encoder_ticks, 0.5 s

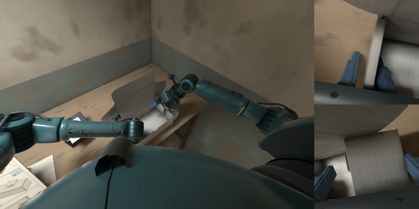R joints 35 42 -50 99 64 -61 20, 489 -134 85, 27 48 -83, 38 -85 -37, 110. L joints 65 14 -110 100 38 -91 122, 396 62 23, 40 28 -87, 41 -91 -10, 24. Torso joints 469. Base. Camera 100 -19 591, 61 -16 -78, -25 -97 0
2450,2523,1479,3174,2778,1352,2281,110,2789,2208,802,3189,2484,1013,3433,24,469,0,0,2048

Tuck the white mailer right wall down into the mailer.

2411,2525,1532,3172,2904,1409,2245,96,2776,2198,781,3164,2460,1012,3445,24,468,0,0,2048
